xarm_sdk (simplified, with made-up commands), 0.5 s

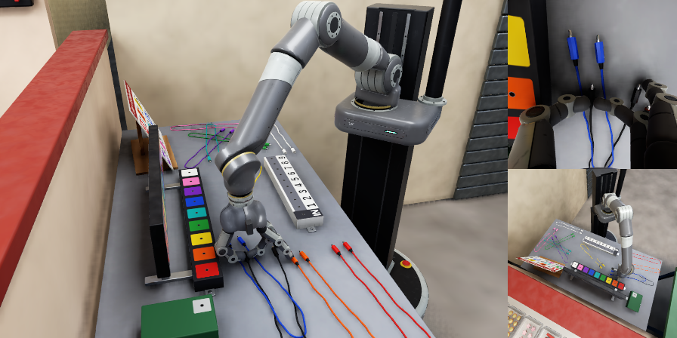R 675 -102 815, -4 4 -100, -76 65 6, 4, tips 0 -16 159, 30 95 176, 0 12 161, -30 106 171. Base. Camera 1370 367 1535, -74 -47 -48, -53 85 -1
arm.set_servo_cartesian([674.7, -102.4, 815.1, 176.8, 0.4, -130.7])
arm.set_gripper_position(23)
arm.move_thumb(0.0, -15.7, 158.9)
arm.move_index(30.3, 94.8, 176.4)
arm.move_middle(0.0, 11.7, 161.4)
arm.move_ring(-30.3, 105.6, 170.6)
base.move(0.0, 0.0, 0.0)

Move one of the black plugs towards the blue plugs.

arm.set_servo_cartesian([674.6, -101.9, 809.4, 178.8, 0.1, -131.1])
arm.set_gripper_position(133)
arm.move_thumb(0.0, -24.9, 157.8)
arm.move_index(30.3, 109.0, 168.3)
arm.move_middle(0.0, 22.8, 160.2)
arm.move_ring(-30.3, 116.8, 162.7)
base.move(0.4, 0.0, 0.0)
